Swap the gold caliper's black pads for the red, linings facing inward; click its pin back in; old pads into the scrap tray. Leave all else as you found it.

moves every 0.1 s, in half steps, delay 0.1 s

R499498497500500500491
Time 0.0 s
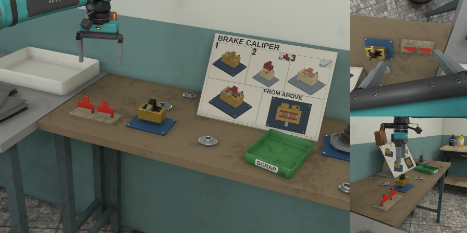C527 R447621565500600500400500505110

R508504495504502499500
R522516491511506500487
R544532484520512499500
R563546480527516497496
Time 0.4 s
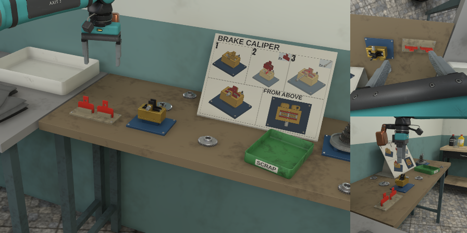C527 R450623565500600503400500507088

R577556475532520495500
R584560473534522493500
R587562472537522492500
R589562471538522490500
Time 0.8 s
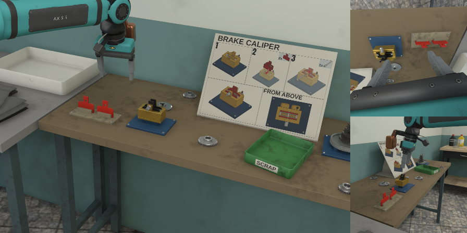C527 R463633561503598521402500518084

R587560472536522490500
R587558472534522489500
R575550476529520489500
R559538479522516491500
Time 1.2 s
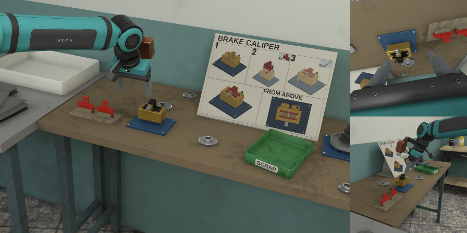C527 R477643557512591539405499530084

R537524486515510493500
hold
hold
hold
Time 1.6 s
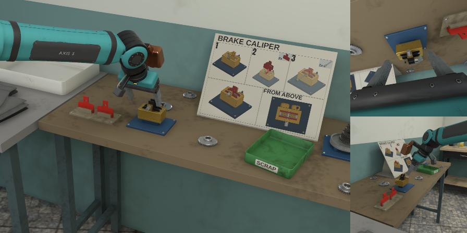C527 R484647555517587546406500535084

hold
hold
hold
R497494497
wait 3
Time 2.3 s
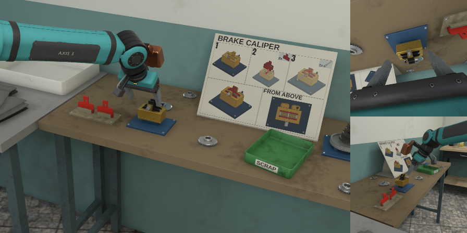C527 R484647555517587546407500535084

R498500499500500500470
R499514508
R503532516500500500460
R505544521500500500477
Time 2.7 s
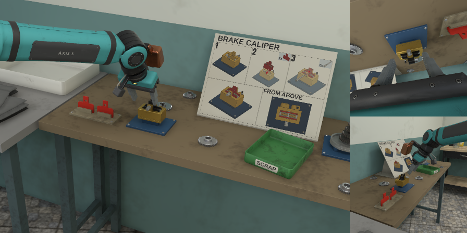C527 R484648555517587546407500535054

R507548522500502500491
R505544517
R504534512
R500520506
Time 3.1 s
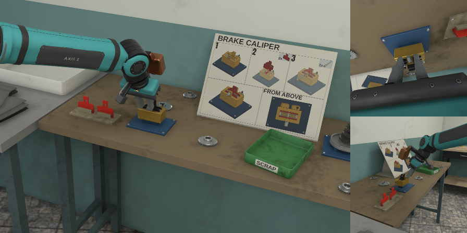C527 R485656559518587546407500536024

R499508502
hold
R499498497500500500476
hold
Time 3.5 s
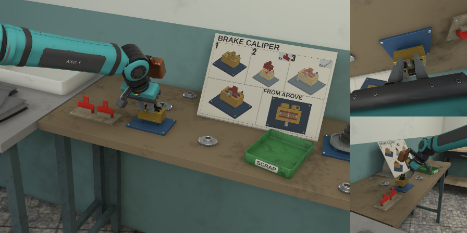C527 R485659560518587546407500536024

hold
hold
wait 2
R494498487
R489498477
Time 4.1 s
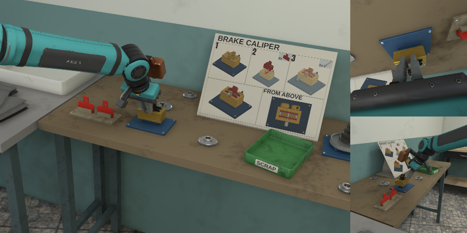C527 R486659559518587546407500536011

R485498465
R483496458
R482496457
R483496460
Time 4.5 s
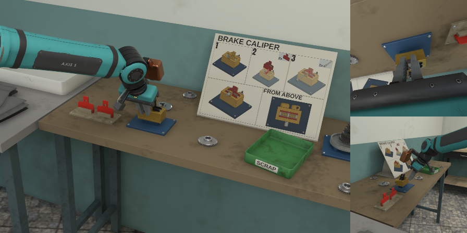C527 R484659555518587547407500536011

R488496470
hold
hold
hold
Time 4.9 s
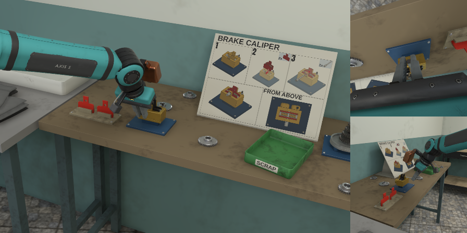C527 R482659551518587546407500536011

hold
R499496497500500500517
hold
hold
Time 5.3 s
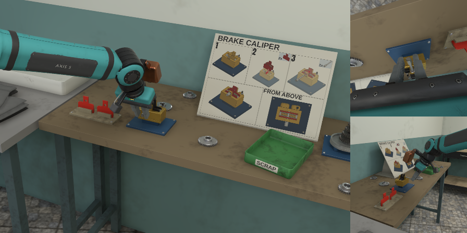C527 R482659551518587546407500536028

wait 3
R503492516501500498507
R509486533501500498510
R516484549
R521486554
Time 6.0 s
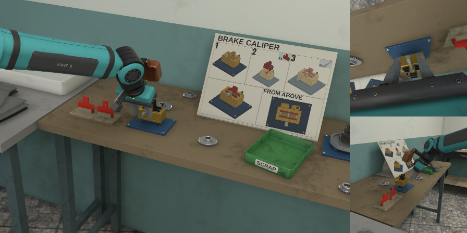C527 R483658553518587546407500536038

R522492557
R520496556
R517498553
R516498544
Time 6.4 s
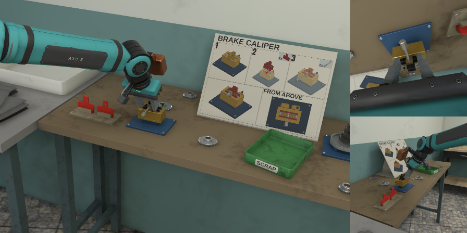C527 R487657563518587546407500536038

R509498529
R503498514
hold
R499496497500500500462
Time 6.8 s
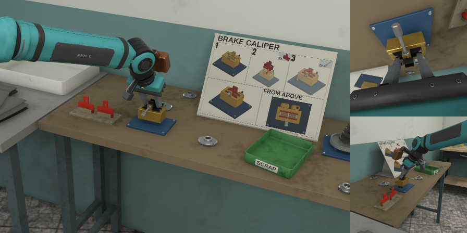C527 R489657569518587546407500536038

hold
hold
hold
hold
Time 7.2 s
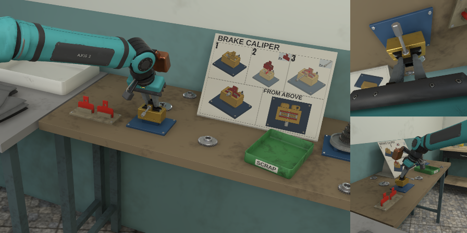C527 R489657569518587546407500536020

hold
R498474499
R498450499
R498424499
R501416496
R514424490501502498500
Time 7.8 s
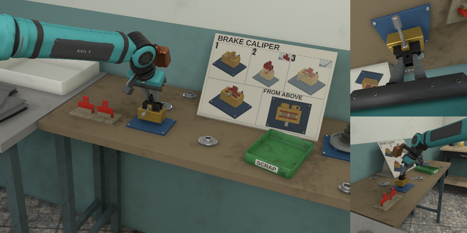C527 R489651569518587545407500536020

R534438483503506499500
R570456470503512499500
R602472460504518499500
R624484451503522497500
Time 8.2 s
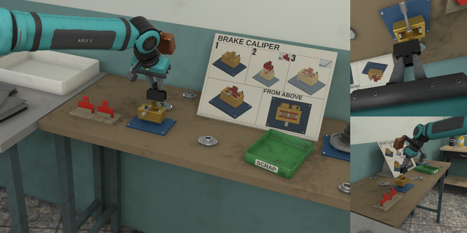C527 R494640567519587546408500539020

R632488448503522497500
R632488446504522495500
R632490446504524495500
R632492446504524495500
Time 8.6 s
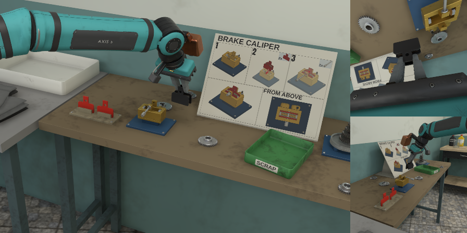C527 R516638559526586545413500550016

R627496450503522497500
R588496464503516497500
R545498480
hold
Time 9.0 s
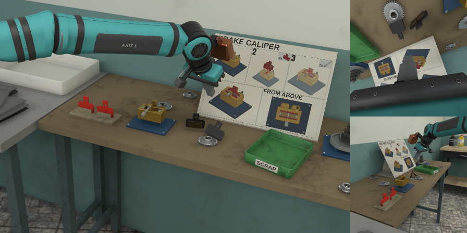C527 R537637551532584543420500560000

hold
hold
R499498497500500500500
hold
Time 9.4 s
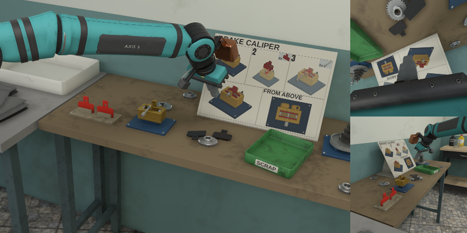C527 R539637550534584543421500561000

R499498497500498500516
R504516499499492502500
R511538500497484501533
R521566501495474502500
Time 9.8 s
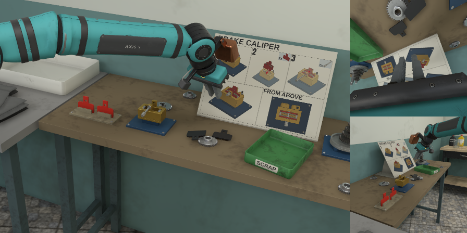C527 R539638550533584543420500560016

R525582501492466504525
R530592500492462505500
R530592498492462505515
R526580499494466504500
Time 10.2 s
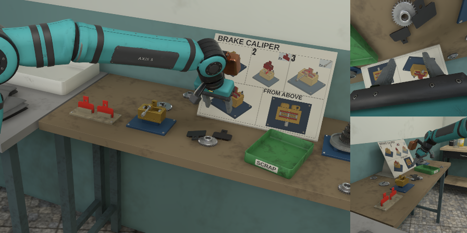C527 R543651551523586545411500546062

R520564499495474502500
R511538500497484501500
hold
R499502497
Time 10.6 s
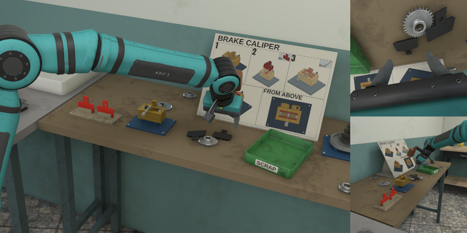C527 R547663551514588545405500530075

hold
hold
hold
R501514504500500500497
R501530509500500500497
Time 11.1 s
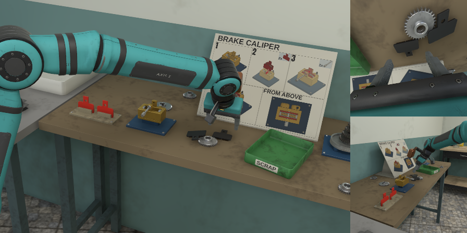C527 R547664550513588545404500529075

R503542510
R502540507
R499534502
R498530499
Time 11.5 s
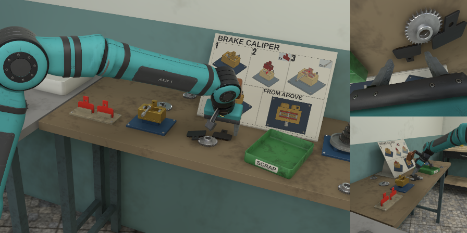C527 R548671552513588545404500529072

R498520499
hold
hold
R499496497500500500460
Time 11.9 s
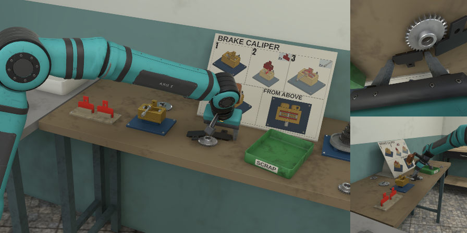C527 R548674552513588545404500529072

R499496497500500500460
R499496497500500500460
R496496499500500500490
R496496499500500500490
R496496499500500500490
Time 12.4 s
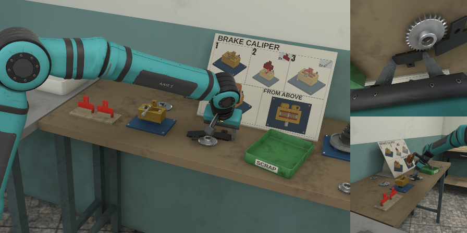C527 R548674552513588545404500529061

R499496497
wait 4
R500474500
R504450501
R513428498501502498500
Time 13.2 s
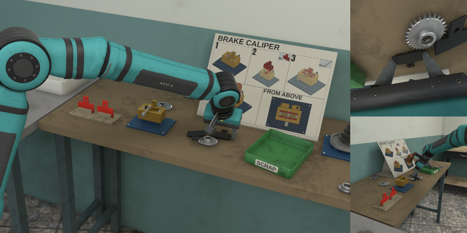C527 R548673552513588545404499529061

R526422492501504498500
R552424479500510500500
R577430464500516500500
R601446451498520499500
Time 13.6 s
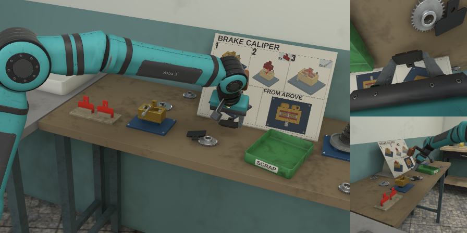C527 R554661551515588544405500532061

R612462443498524499500
R620478439498526499500
R622492438498526499500
R622506440500526500500
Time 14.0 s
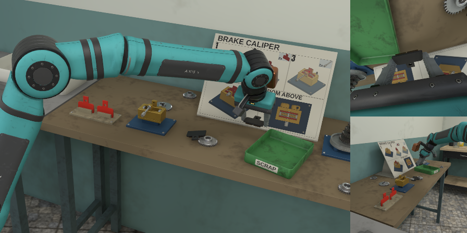C527 R573655542520589541411500545061

R612514443500524500500
R584524456500518500500
R553528470499512497500
R522520487499506497500
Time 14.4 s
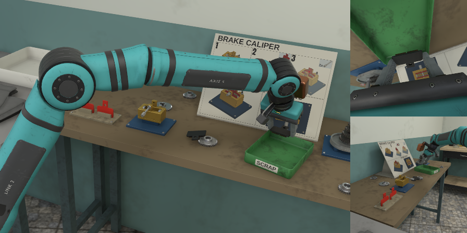C527 R591658533524589538417499556061

R506508494
hold
hold
hold
R499518497
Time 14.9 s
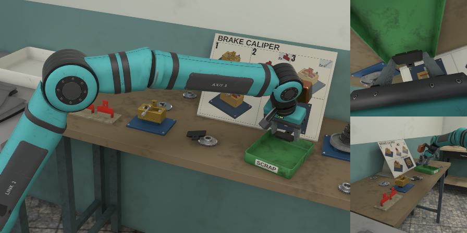C527 R593660532526589537418500558061

R499538497
R499554497
R499554497
R497544497
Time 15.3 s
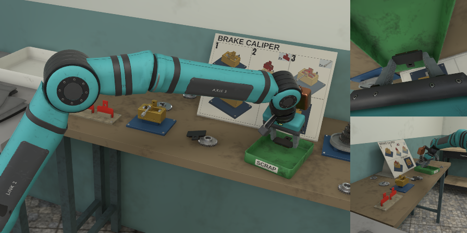C527 R593667532526589537418500558061

R497536497500500500515
R496522499
hold
hold
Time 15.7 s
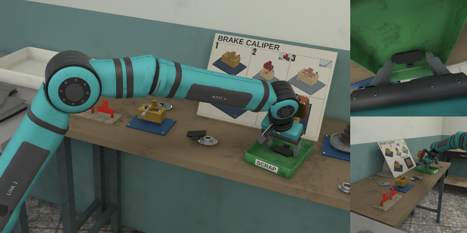C527 R593673532526589537418500558076

hold
R499496497
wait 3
R498474499
R496450499
R487426502501498498500
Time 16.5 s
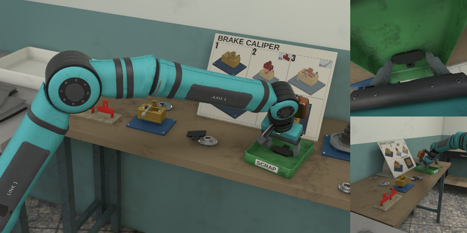C527 R593673532526589537418500558076

R470422506501494498500
R441430517499488497500
R412446526497484497497
R388462532496480494500
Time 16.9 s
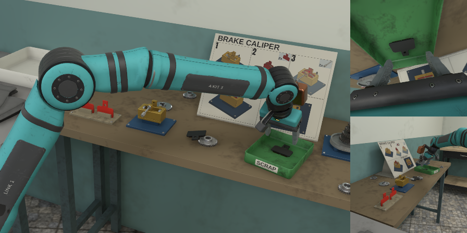C527 R589661533526589538417501555076

R376470536496478494500
R373480535496476494500
R372486536498476495500
R373494535498476495500
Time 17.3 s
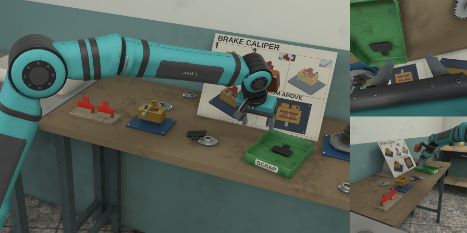C527 R570656539524589538411505545073

R372498536498476495500
R372506536496476494500
R374510537498476495500
R377516534498476495500
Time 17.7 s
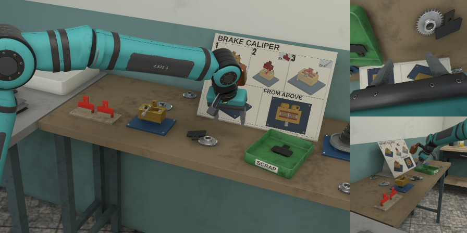C527 R548656545522589540406509531073

R387518531498478495500
R415522522499484497500
R446526514
R476522506500496500500
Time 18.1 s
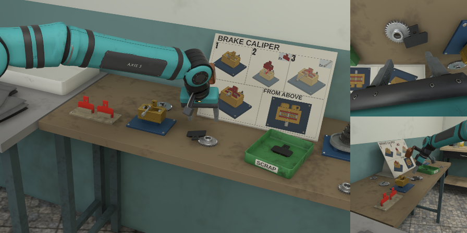C527 R529659551520589541403513519073

hold
R496500499
R497496497
hold
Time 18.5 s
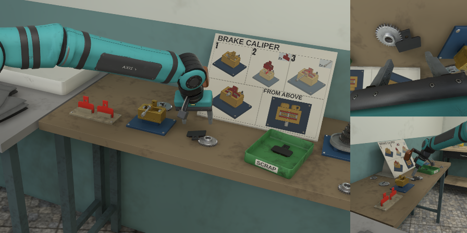C527 R526663552519589541402513517073

hold
R499512504
R501528509
R500540511
R502540507
